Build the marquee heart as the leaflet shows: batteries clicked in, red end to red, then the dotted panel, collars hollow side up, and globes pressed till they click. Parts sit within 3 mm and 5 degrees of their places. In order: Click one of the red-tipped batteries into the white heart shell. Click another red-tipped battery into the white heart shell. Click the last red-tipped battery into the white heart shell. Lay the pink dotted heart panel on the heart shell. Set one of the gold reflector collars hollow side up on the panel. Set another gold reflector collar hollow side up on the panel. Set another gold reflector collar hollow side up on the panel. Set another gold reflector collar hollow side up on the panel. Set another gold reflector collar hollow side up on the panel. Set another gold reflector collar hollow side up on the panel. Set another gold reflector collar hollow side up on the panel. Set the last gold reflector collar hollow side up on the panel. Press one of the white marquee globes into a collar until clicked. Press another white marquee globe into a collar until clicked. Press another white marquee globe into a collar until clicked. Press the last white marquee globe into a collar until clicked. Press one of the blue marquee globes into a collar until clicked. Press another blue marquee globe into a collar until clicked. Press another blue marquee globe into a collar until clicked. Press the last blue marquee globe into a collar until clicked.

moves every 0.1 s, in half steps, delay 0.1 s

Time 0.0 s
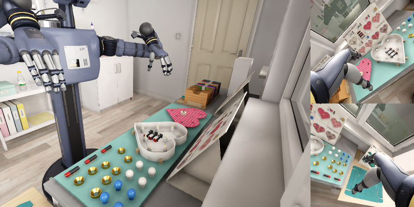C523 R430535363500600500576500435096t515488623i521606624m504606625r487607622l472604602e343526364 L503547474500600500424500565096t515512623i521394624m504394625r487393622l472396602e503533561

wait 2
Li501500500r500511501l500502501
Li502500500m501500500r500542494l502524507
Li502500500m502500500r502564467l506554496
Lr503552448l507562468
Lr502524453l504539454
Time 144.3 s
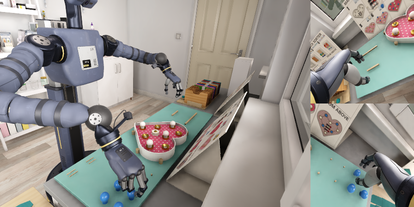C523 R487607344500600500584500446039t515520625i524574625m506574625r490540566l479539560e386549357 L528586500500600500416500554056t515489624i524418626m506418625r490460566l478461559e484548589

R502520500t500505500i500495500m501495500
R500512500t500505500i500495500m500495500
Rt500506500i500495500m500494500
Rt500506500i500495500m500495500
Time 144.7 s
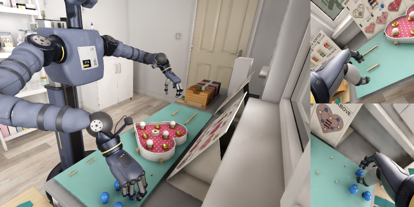C523 R487610344500600500584500446027t515526625i524568626m506568626r490540566l479539560e386550358 L528586500500600500416500554056t515489624i524418626m506418625r490460566l478461559e484548589

R500500500t500506500i500495500m500494500
Rt500506500i500494500m500494500
Rt499501500i500494500m500497500
Rt500505498i500498499m500498499
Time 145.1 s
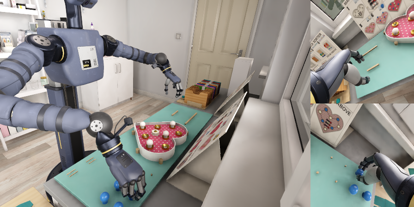C523 R487610344500600500584500446019t515528626i524562626m507563626r490540566l479539560e386550358 L528586500500600500416500554056t515489624i524418626m506418625r490460566l478461559e484548589

Rt500510497i499498499m500496498r500500498l500501498
R500498500t501516495i499497498m500495497r500500497l501500497
R500490500t501512497l501500497
R500480500r500500497l501501497
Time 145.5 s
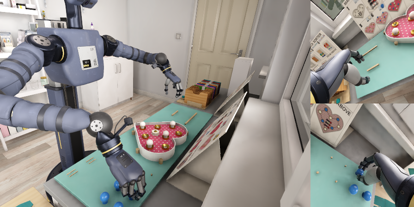C523 R487609344500600500584500446017t515531624i524563625m507563625r490540564l479539557e386550358 L528586500500600500416500554056t515489624i524418626m506418625r490460566l478461559e484548589

R500464500i499495499r500500497l501500497
R500448504l500500498e500478494
R509434519r500500497l500500498e506474494
R523430541m499494498l500500498
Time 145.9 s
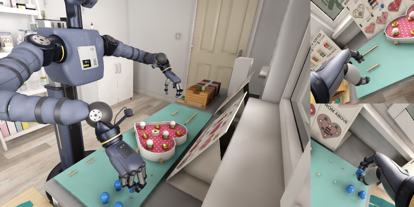C523 R488599346500600500584500446017t515531625i524563626m507563625r491540560l479539554e386546356 L528586499500600500416500554056t515489624i524418626m506418625r490460566l478461559e484548589

R536452566t501511497i499494498r499500497l500501498
R548480583l500501498
R552496591r500501498
R552500593
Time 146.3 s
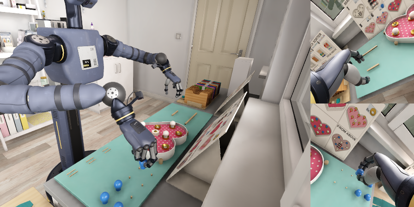C523 R499592365500600500584500446017t515531625i523563625m506563625r490541557l479540552e397548359 L528586500500600500416500554056t515489624i524418626m506418625r490460566l478461559e484548589

R550500593t501510498i500496499m500495499l500501499
R550500591r499501499e570508527
R552500591m500495498
R550500591t501510497r499501499
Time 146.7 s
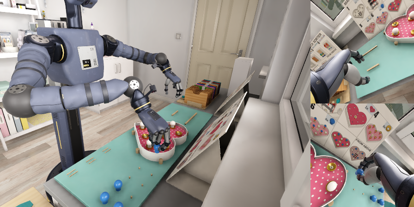C523 R510592386500600500584500446017t515531625i524563625m506563626r490542556l478541551e413551365 L528586500500600500416500554056t515489624i524418626m506418625r490460566l478461559e484548589

R550500591
R550500591
R550500591
R550500591e570500558
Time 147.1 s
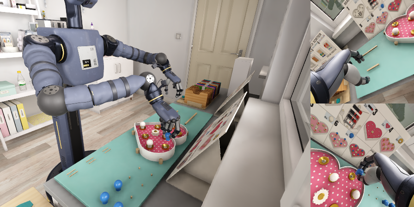C523 R521592406500600500584500446017t515531625i524563625m506563625r490542556l478541551e428553376 L528586500500600500416500554056t515489624i524418626m506418625r490460566l478461559e484548589

R550500591e568496562
R550502589e562498566
R541512573
R530522554
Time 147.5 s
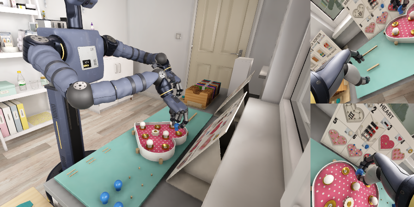C523 R530593422500600500584500446017t515531625i524563625m506563625r490542556l478541551e441553390 L529586500500600500416500554056t515489624i524418626m506418625r490460566l478461559e484548589

R516528531t501511497i499495498r500501500
R505526512
R502514502
R500504500
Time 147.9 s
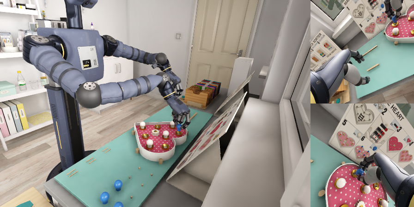C523 R532598426500600500584500446017t515531625i524563625m506563625r490543556l478541551e443555395 L528586499500600500416500554056t515489624i524418626m506418625r490460566l478461559e484548589

hold
hold
hold
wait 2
R500510500t502516495i498492498m500492497
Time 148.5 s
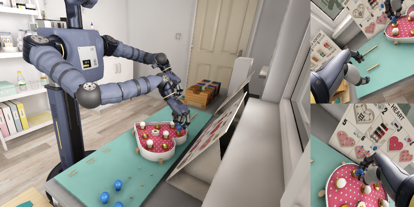C523 R532599426500600500584500446017t515531625i524563625m506563625r490543556l478541551e443555395 L528586500500600500416500554056t515489624i524418626m506418625r490460566l478461559e484548589

R502520502498500500500t502520493i498490497m500490496
R502522502
R500518500
R500518498
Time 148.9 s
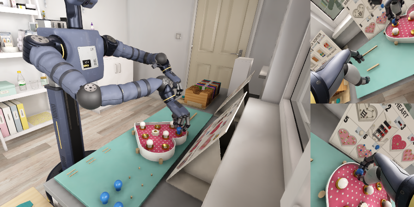C523 R532603427500600499584499446016t516531624i524562625m506563625r490543556l478541551e443557396 L528586500500600500416500554056t515489624i524418626m506418625r490460566l478461559e484548589

R500520498t502521493i498489497
R500528498t502524491i498489496m499489495
R500534498t503526491i498488496m499488495
R500532498t502527490
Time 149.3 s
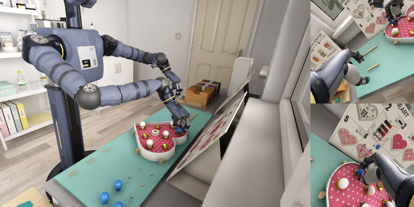C523 R532603427502600499584498446016t515531624i523561625m506562624r490543556l478541551e443558396 L528586500500600500416500554056t515489624i524418626m506418625r490460566l478461559e484548589

hold
R500522498
R498514498
R500512498500500504500
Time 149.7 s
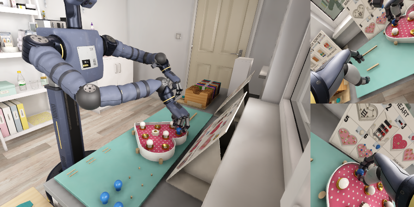C523 R532603427501600499584499446016t515531624i523562625m505562625r490543556l478541551e443558396 L528586500500600500416500554056t515489624i524418626m506418625r490460566l478461559e484548589

hold
hold
R500508498t501514496i499494498m500494498
R500502498t500499500i500499500m500499500
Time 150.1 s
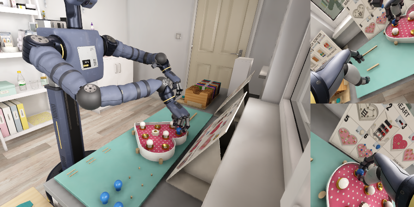C523 R532603427500600499584499446016t515531624i523562625m505562625r490543556l478541551e443558396 L528586500500600500416500554056t515489624i524418626m506418625r490460566l478461559e484548589

R500502498t500498500i500501500m500501500e502492498
Rt500498500i500503500m500503500
R498500500t500497500i500504500m500504500
R498498500t500493500i500509500m500509500r500499502l500499501
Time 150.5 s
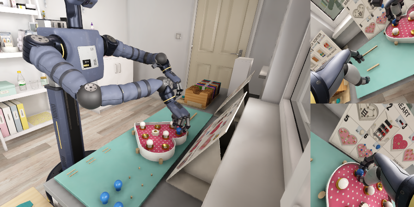C523 R532603427499600499584500446022t515527624i524565625m505565625r490543556l478541551e443557396 L528586500500600500416500554056t515489624i524418626m506418625r490460566l478461559e484548590

R500488498t500487500i500515500m500514500r500499504l501497503
R498478496i500511500m501511500l501498505
R487472483r500499506l500499503
R472470464t500498500r500499505l500500502
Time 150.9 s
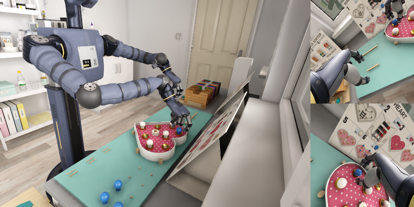C523 R530598424500600499584500446047t515515624i524578625m506578625r490541562l478539555e442555393 L529586500500600500416500554056t515489624i524418626m506418625r490460566l478461559e484548590

R452480439i500501500r500499505l500501503
R439494420r500500502
R432500412r500500502l500500503e427498425
R432500412e423492429
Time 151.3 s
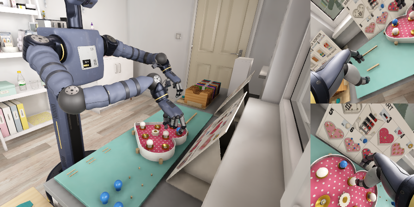C523 R519596409500600499584500446048t515515625i524578625m506578625r490541565l478540558e430555379 L528586499500600500416500554056t515489624i524418626m506418625r490460566l478461559e484548590

R432500412l501500501e418492435
R432500412l501500501e414490442
R432500412e412486448
R432500412e411484454
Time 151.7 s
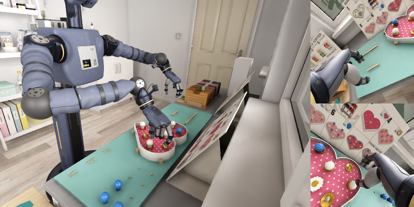C523 R504597389500600499584500446048t515515625i524578625m506578625r490541566l479539560e411553365 L528586500500600500416500554056t515489624i524418626m506418625r490460566l478461559e484548590

R432500412e411480460
R432500414502500500500e410476466
R432500414
R432500412
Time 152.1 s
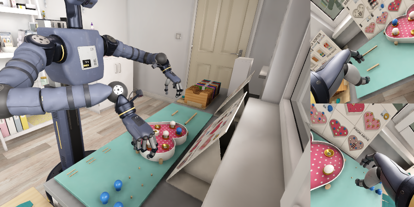C523 R487597368500600500584500446048t515515625i524578625m506578625r490541566l479539560e391548358 L528586500500600500416500554056t515489624i524418626m506418625r490460566l478461559e484548590

R432504412
R436510418
R456522443
R478532469
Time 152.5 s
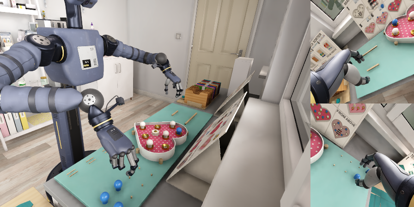C523 R476599353500600500584500446048t515515625i524578625m506578625r490541566l479539560e376543355 L528586499500600500416500554056t515489624i524418626m506418625r490460566l478461559e484548590

R491524489
hold
hold
hold
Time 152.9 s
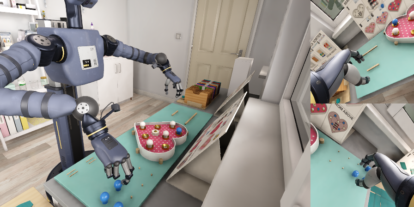C523 R475602352500600500584500446048t515515625i524578625m506578625r490541566l479539560e375543355 L528586500500600500416500554056t515489624i524418626m506418625r490460566l478461559e484548590

hold
hold
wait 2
R502514500t500505500i500496500m500496500
R502530500
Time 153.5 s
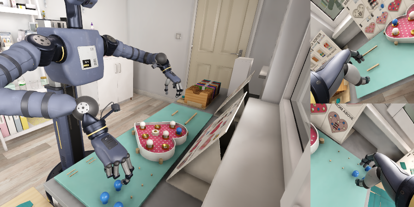C523 R476603352500600500584500446047t515516625i524578625m506577625r490541566l479539560e375544356 L528586500500600500416500554056t515489624i524418626m506418625r490460566l478461559e484548589

R500534500t500505500i500495501m500496501
R500530500t500505499i500496500m500496500
R500522500t500504500i500495500m500495500
R500512500t500504500i500494500m500494500
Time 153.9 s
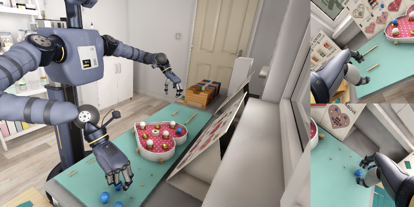C523 R476610352500600500584500446034t515522624i524572625m506572625r490541566l479539560e376546356 L528586500500600500416500554056t515489624i524418626m506418625r490460566l478461559e484548589

R500504500t500503500m500495500
Rt500504500i500495500m500495500
Rt500504500i500494500m500495500
Rt500504500i500494500m500495500
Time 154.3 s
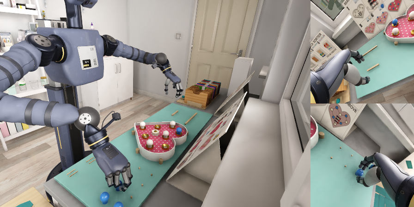C523 R476610352500600500584500446022t515527624i524564626m506564625r490541566l479539560e376546356 L528586500500600500416500554056t515489624i524418626m506418625r490460566l478461559e484548589

Rt500504500i500495500m500495500
Rt500502500i500494500m500495500
Ri500498500m500499500
Rt500507498i499497498m500498498r500500499l500500499
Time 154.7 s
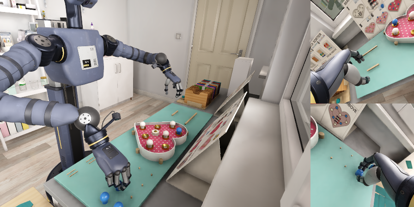C523 R476610352500600500584500446019t515527625i524561626m506561626r490541566l479539560e376546356 L528586500500600500416500554056t515489624i524418626m506418625r490460566l478461559e484548589

R500492500t501513497i499496498m500496498r500500497l500500497
R500480500t501514496i499494498m500494497l501500497
R500462500r500500497
R500450504i499492498m499493497r500500497l501501498e496478494
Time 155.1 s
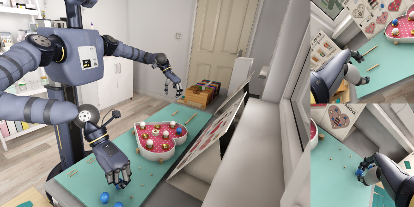C523 R476606352500600500584500446017t515529624i524561626m507562625r490540563l479539557e375545356 L528586500500600500416500554056t515489624i524418626m506418625r490460566l478461559e484548589

R507434522l500500498e504476494
R517428543502500500500t501513497r500500497l500500498
R527452568r500500497l500500498
R532482590
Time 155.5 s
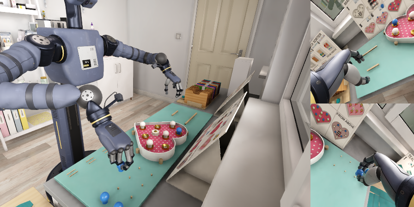C523 R480593363500600501584500446016t515529624i524560626m506561625r490540560l479540554e379542355 L528586500500600500416500554056t515489624i524418626m506418625r490460566l478461559e484548589

R536496596r500501497l500501498
R536498596
R537500598
R537500598t502513496m500494498r500501498l500501498e578524523
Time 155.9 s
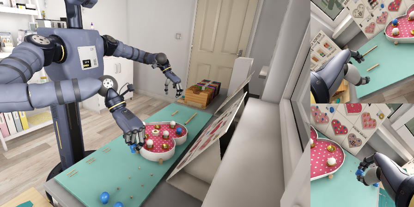C523 R488592385500600501584500446016t515529624i524560626m506561625r490541557l478541552e393549358 L528586500500600500416500554056t515489624i524418626m506418625r490460566l478461559e484548589

R537500598e580524529
R537500598e582522535
R537502598r499502499e583522541
R537500598e581520547
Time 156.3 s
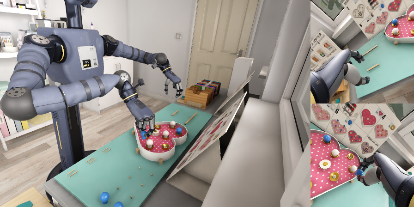C523 R496592406500600501584500446016t515529624i524561626m506561625r490543556l478542551e411554366 L528586500500600500416500554056t515489624i524418626m506418625r490460566l478461559e484548589

R535500598e580518553
R536500596e578514557
R537500598e576512563
R534502594e570510566
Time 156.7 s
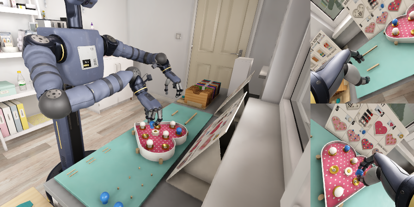C523 R503592425500600501584500446016t515529624i524561626m506561625r490543556l478542551e428557378 L528586500500600500416500554056t515489624i524418626m506418625r490460566l478461559e484548589

R527514578e552512557
R520524557
R512526533
R505524514
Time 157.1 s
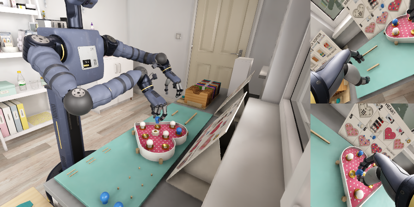C523 R507596439500600500584500446016t515529624i524561626m506561625r490543556l478542551e436560388 L528586500500600500416500554056t515489624i524418626m506418625r490460566l478461559e484548589

R500516504
hold
hold
hold
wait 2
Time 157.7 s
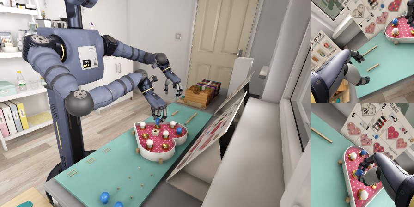C523 R507599439500600501584500446016t515529624i524561626m506561625r490543556l478542551e436561389 L528586500500600500416500554056t515489624i524418626m506418625r490460566l478461559e484548590

hold
R500508498t502520494i498489496m500491496r500500501l500500501
R502514498t502525491i497487495m500488495
R502518500498500500500i497486495
R500518502t503526491m499487495r500500499l501500500
R498520502m499487494
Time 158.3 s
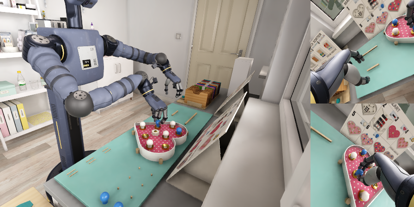C523 R508602439500600500584500446016t515530624i524560625m507561626r490543557l478542551e436562389 L528586500500600500416500554056t515489624i524418626m506418625r490460566l478461559e484548590

R500520500
R498526498
R498532498
hold
